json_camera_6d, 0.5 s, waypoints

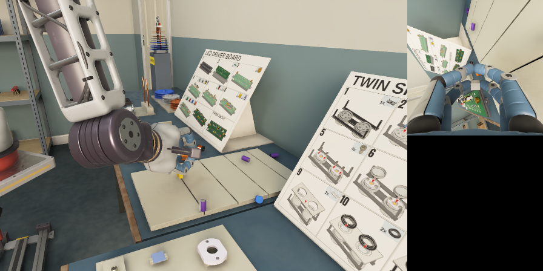R -42 37 607, 37 13 92, -13 99 -8, 0, tips 18 -8 143, 18 5 142, -18 15 146, -18 -15 146. Base. Camera 339, 0 -93 -37
{"arm": {"position": [-0.042, 0.037, 0.607], "rotation": [0.921, 0.090, -0.380, -0.132, 0.988, -0.085], "gripper": 0.000, "thumb": [0.018, -0.008, 0.143], "index": [0.018, 0.005, 0.142], "middle": [-0.018, 0.015, 0.146], "ring": [-0.018, -0.015, 0.146]}, "base": [0.000, 0.000, 0.000]}

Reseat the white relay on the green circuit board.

{"arm": {"position": [-0.024, 0.027, 0.613], "rotation": [0.631, -0.372, -0.680, 0.324, 0.924, -0.205], "gripper": 0.005, "thumb": [0.018, -0.011, 0.144], "index": [0.018, 0.008, 0.144], "middle": [-0.018, 0.008, 0.144], "ring": [-0.018, -0.008, 0.144]}, "base": [0.000, 0.000, 0.000]}
